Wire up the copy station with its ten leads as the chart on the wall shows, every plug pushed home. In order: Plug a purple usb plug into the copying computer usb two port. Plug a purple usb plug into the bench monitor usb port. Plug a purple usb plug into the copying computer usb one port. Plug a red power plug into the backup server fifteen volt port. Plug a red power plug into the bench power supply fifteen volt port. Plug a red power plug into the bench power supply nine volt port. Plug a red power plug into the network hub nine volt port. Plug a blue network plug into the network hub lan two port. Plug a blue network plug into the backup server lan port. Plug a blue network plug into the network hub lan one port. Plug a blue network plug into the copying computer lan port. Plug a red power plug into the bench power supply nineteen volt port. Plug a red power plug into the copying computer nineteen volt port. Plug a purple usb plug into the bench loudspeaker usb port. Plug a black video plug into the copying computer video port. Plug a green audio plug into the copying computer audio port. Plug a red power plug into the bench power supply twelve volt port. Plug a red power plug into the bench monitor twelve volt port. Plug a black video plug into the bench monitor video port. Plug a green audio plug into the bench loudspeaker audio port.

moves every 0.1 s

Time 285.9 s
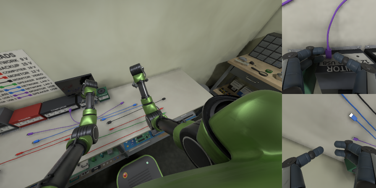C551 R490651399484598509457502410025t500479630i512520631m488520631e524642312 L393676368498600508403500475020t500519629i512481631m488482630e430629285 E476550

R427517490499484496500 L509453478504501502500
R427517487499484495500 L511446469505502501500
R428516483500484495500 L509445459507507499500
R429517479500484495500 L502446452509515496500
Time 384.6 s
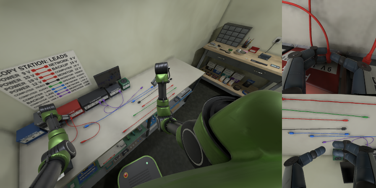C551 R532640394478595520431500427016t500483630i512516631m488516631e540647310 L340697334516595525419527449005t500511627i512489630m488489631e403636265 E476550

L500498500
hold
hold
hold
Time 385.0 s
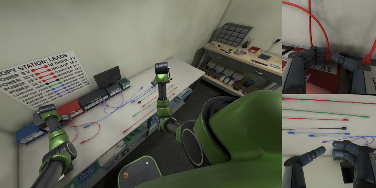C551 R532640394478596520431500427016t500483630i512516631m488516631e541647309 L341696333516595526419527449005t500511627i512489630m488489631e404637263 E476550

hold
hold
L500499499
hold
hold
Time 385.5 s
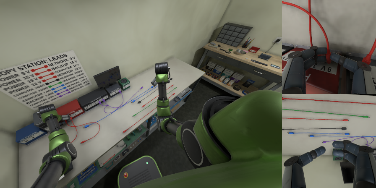C551 R533640394478596520431500427016t500483630i512516631m488516631e541647309 L341696333516595526419527449005t500511627i512489630m488489631e405637263 E476550

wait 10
L500499500t500493496i500507496m500507496
L500498501t500500499i500501498m500501498
Lt500505502i500496500m500496500
Lt500506502i500495500m500496500
Lt500506503m500496500
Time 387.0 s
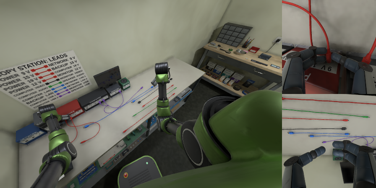C551 R533640393478596520431500427016t500483630i512516631m488516631e541647309 L341696333516595526418527449011t500515629i512486630m488486631e404637263 E476550

Lt500503501
Lm500499500
L501499498
Lt500499500
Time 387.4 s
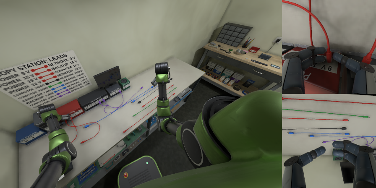C551 R533640393478596520431500427016t500483630i512516631m488516631e541647309 L341696333516595526418527449017t500517630i512484630m488484631e404637263 E476550

L501498498
L501493498i500501500
L502484498
L505472494
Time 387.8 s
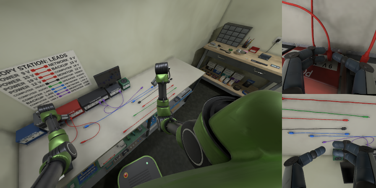C551 R533640393478596520431500427016t500483630i512516631m488516631e541647308 L341693333516595526418527449015t500517630i512484630m488484631e405637263 E476550

L508461489
L515452480
L520448474
L523450472
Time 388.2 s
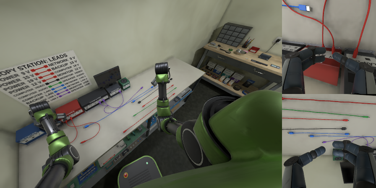C551 R533640393478596520431500427016t500483630i512516631m488516631e541647309 L346679327515595526418527449015t500517630i512485630m488484631e407641260 E476550

L523458473
L519469478
L514479484
L508488491
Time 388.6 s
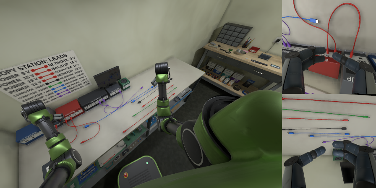C551 R533640393478596520431500427016t500483630i512516631m488516631e541647309 L351669321515595526418527449015t500517630i512485630m488484631e410644256 E476550

L504494495
hold
hold
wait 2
B501496500
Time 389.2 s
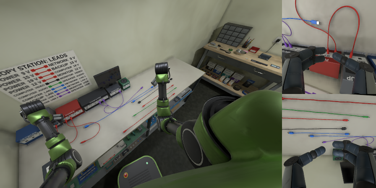C551 R533640393478596520431500427016t500483630i512516631m488516631e541647309 L352668320516595526418527449015t500517630i512485630m488484631e411645256 E476550

B503489500
B506480500
B508471500
B510462501
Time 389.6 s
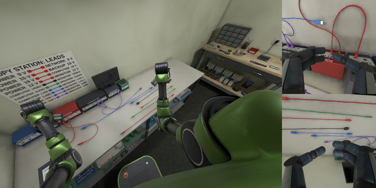C551 R533639394479596520431500427016t500483630i512516631m488516631e542647310 L353668321516595526419528449015t500517630i512485630m488484631e412645257 E476550

B512454501
B515448501
B516443501
B517438501
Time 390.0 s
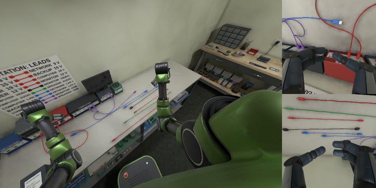C551 R533640394478596520431500427016t500483630i512516631m488516631e541647309 L352668320516595526418527449015t500517630i512485630m488484631e411644256 E476550

B518434501
B519432501
B519431501
B519431501
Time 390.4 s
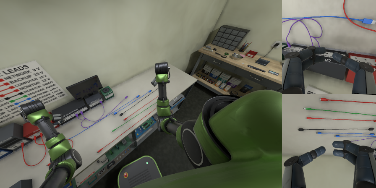C551 R533640393478596520431500427016t500483630i512516631m488516631e541647309 L352668320516595526418527449015t500517630i512485630m488484631e411644256 E476550

B519432501
B518434501
B517438501
B516443501
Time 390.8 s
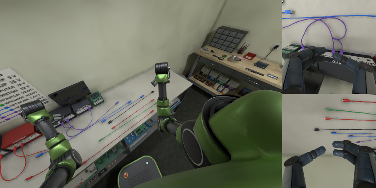C551 R532640393478596520431499427016t500483630i512516631m488516631e540647308 L352668320516595525418527449015t500517630i512485630m488484631e410644255 E476550

B514448500
B512454500
B510462501
B508470501
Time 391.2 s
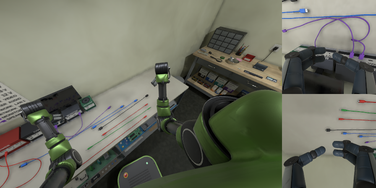C551 R532640393478596520431499427016t500483630i512516631m488516631e541647309 L352668319515595525418527449015t500517630i512485630m488484631e411644256 E476550

B506479500
B504488500
hold
hold
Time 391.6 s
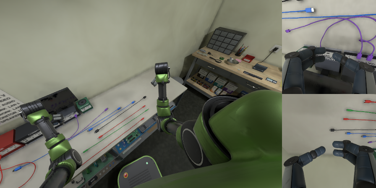C551 R532640393478596520431499427016t500483630i512516631m488516631e540647308 L351668319516595525418527449015t500517630i512485630m488484631e410644255 E476550

hold
hold
hold
hold
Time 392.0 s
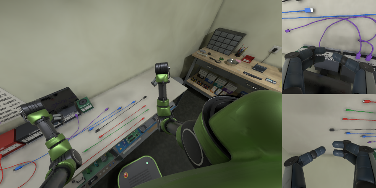C551 R533640394478596520431500427016t500483630i512516631m488516631e541647309 L352668320516595526418527449015t500517630i512485630m488484631e411645256 E476550

hold
hold
hold
L488501488500493501500t500503500i500497500m500498500
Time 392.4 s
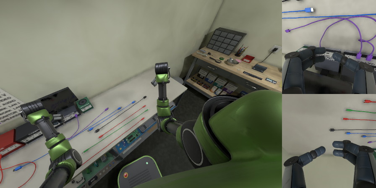C551 R533640393478596520431500427016t500483630i512516631m488516631e541647309 L352668320516595526418527449015t500517630i512485630m488484631e411644256 E476550

L476502477500486502500
L462503462500478503500m500498500
L454504452500473504500
L449505444500470505500
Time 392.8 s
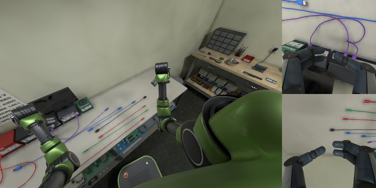C551 R533640393478596520431500427016t500483630i512516631m488516631e541647309 L342669311508596528429525434020t500519630i512482630m488482631e408645252 E476550

L449506439500469505500
L451505436499469506500
L454505433499469506500
L458505431498469506500
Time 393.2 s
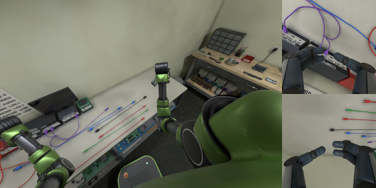C551 R533640393478596520431500427016t500483630i512516631m488516631e541647309 L327671294495596528451522416021t500520630i512482630m488482631e404645246 E476550

L461505429498469506500
L464505427498469506500
L467505426498470506500
L471505425497470506500
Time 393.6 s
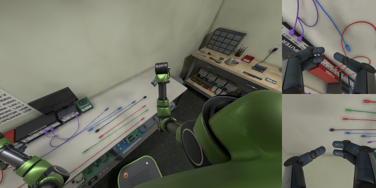C551 R533640394478596520431500427016t500483630i512516631m488516631e541647309 L313673271480595522482519403021t500520630i512482630m488482631e401646238 E476550

L475505424496471506500
L479506423495471506500
L483507423495472505500
L488509429495475504500
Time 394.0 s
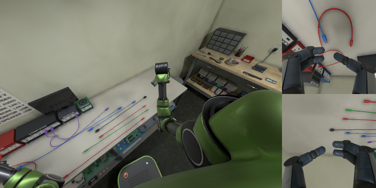C551 R533640394478596520431500427016t500483630i512516631m488516631e541647309 L304675243467594508517514402021t500520630i512482630m488482631e398646232 E476550

L492510438496478502500
L495511454497484500500
L497510469497489499500
L499507483498494498500
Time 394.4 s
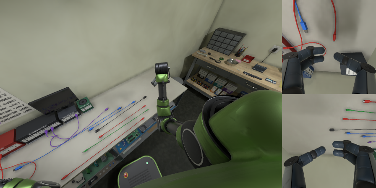C551 R533640394478596520431500427016t500483630i512516631m488516631e541647309 L301679226466594498536511408021t500520630i512482630m488482631e396645227 E476550

hold
hold
hold
hold
hold
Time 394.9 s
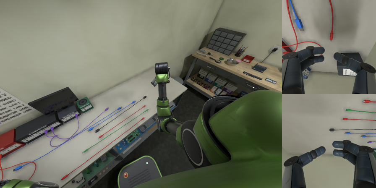C551 R533640394478596520431500427016t500483630i512516631m488516631e541647309 L301680224467594496539509408021t500520630i512482630m488482631e395645227 E476550

L501511500500500495500
L500524500500499490500
L500537500500499483500
L499542500500499480500
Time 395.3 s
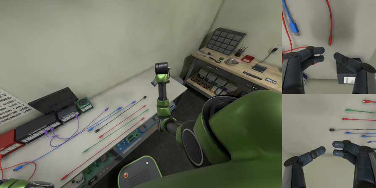C551 R533640394478596520431500427016t500483630i512516631m488516631e541647309 L301686224476597495540506409021t500520630i512482630m488482631e392642227 E476550

L501541500500500480500
L502537500500500484500
L503530499500500489500
L503524499
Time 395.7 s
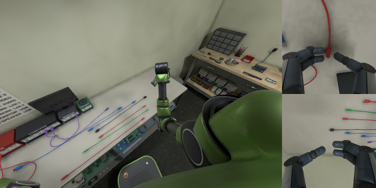C551 R533640394478596520431500427016t500483630i512516631m488516631e541647309 L302700224496600495541497409021t500520630i512482630m488482631e382634228 E476550

L503516499
L502510500500500499500
hold
hold
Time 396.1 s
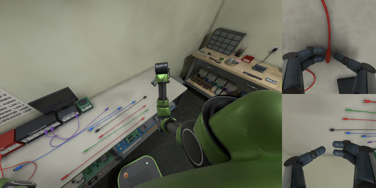C551 R533640394478596520431500427016t500483630i512516631m488516631e541647309 L302704224498600495541496409021t500519630i512482630m488482631e380632229 E476550

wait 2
Lt500496500i500504500m500505500
Lt500495500i500505500
Lt500495500m500505500
Lt500495500i500505500m500505500
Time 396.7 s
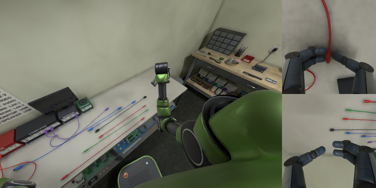C551 R533640394478596520431500427016t500483630i512516631m488516631e541647309 L302704224498600495541496409012t500515629i512486630m488486631e379632229 E476550

Lt500495500i500505500m500505500
Lt500495500i500505500m500505499
Lt500501500i500505500m500500499
Lt500499499i500501499m500502498
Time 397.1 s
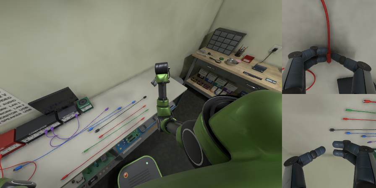C551 R533640394478596520431500427016t500483630i512516631m488516631e541647309 L302704224498600495541496409006t500512630i512489631m488489631e379632229 E476550

Lt500497497i500502498m500504498
Lt500495497
hold
hold
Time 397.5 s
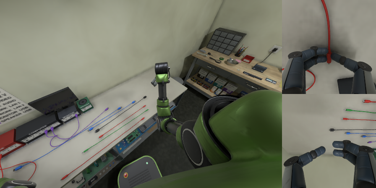C551 R533640394478596520431500427016t500483630i512516631m488516631e541647309 L302704224498600495541496409006t500512628i512490630m488489631e379632229 E476550

L500491500500500502500i500502499m500504498
L498482500500500504500
L496468501500500509500
L494457503501500514500
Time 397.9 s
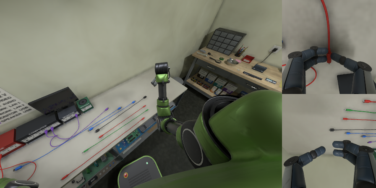C551 R533640394478596520431500427016t500483630i512516631m488516631e541647309 L301700224494600495541498409006t500512628i512489630m488489631e382634229 E476550

L494445504501500520500
L494435505501500526500
L494428506502500528500
L494425506502501528500
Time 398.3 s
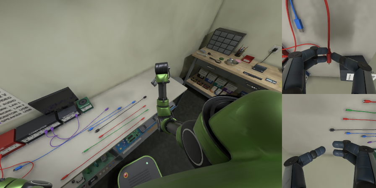C551 R533640394478596520431500427016t500483630i512516631m488516631e541647309 L298681226469595496540509409006t500512628i512489630m488489631e391642228 E476550

L492425508499507524500
L489428510495513519500
L486438513490522512500
L485451514486527507500
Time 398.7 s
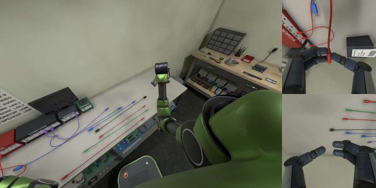C551 R533640394478596520431500427016t500483630i512516631m488516631e541647309 L294658230448585499525514404006t500512628i512489630m488489631e394644229 E476550

L485469514485532502500
L485484515485534499500
L485496514487535497500
L486502514488536497500
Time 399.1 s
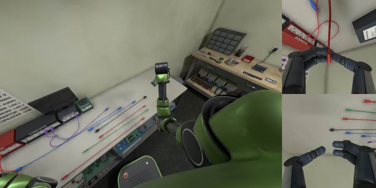C551 R533640394478596520431500427016t500483630i512516631m488516631e541647309 L288650235449586504489498401006t500512628i512489630m488489631e393643231 E476550

L486506513489536498500
L486507512489536499500
L485508512488536501500
L485508511488535502500
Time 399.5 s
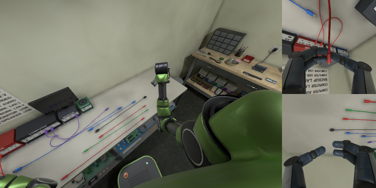C551 R533640394478596520431500427016t500483630i512516631m488516631e541647309 L283653239454588513451487414006t500512628i512489630m488489631e394643230 E476550

L486508510489532504500
L487507508490529505500
L489505506492523505500
L492503504494518505500
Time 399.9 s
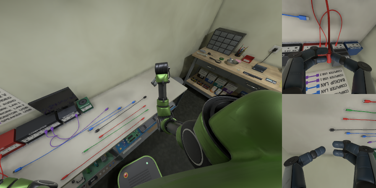C551 R533640394478596520431500427016t500483630i512516631m488516631e541647309 L279656243456588517426475438006t500512628i512489630m488489631e394644228 E476550

L496501502
hold
L500499500500502501500
hold
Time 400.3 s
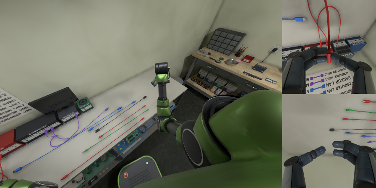C551 R533640394478596520431500427016t500483630i512516631m488516631e541647309 L277656243455587519421471445006t500512628i512489630m488489631e395645227 E476550

hold
hold
L502499501
L502499504 B500500503
L503499510500501500500 B500500506
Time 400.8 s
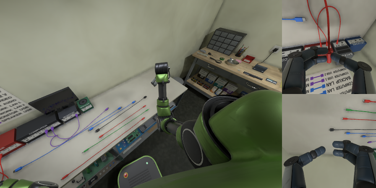C551 R533640394478596520431500427016t500483630i512516631m488516631e541647309 L277656244455587519421471446006t500512628i512489630m488489631e395645227 E476550

L503499515500502500500 B500500509
L503499521500503500500 B500500511
L504499527500504500500 B500500514
L505498532500504500500 B500500517
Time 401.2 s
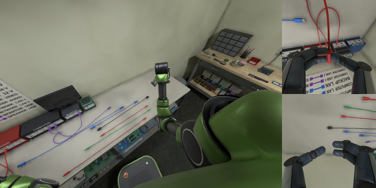C551 R533640394478596520431500427016t500483630i512516631m488516631e541647309 L278656251456588520419471449006t500512628i512489630m488489631e395644230 E476550

L506498536500505500500 B500500519
L507498539500505500500 B500500521
L509499542500506500500 B500500522
L510499544500506500500 B500500523
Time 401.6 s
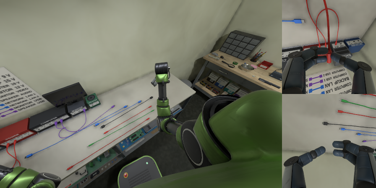C551 R533640394478596520431500427016t500483630i512516631m488516631e542647309 L280656264457588522416471453006t500512628i512489630m488489631e395644234 E476550

L511499546501506500500 B500500523
L511499546501506500500 B500500523
L512499545501506500500 B500500523
L513499544500506500500 B500500523
